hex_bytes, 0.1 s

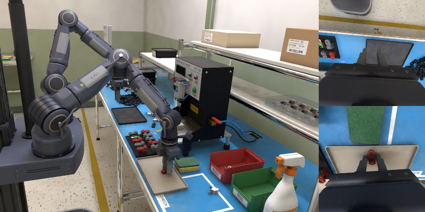R 60 604 910, 0 100 0, 41 0 -91, 28. L -220 469 1396, 0 100 0, -34 0 94, 30. Base. Camera 622, 2 34 94, 100 -5 0

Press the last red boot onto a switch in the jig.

800800800800800800F96800800800800800800B97800800800
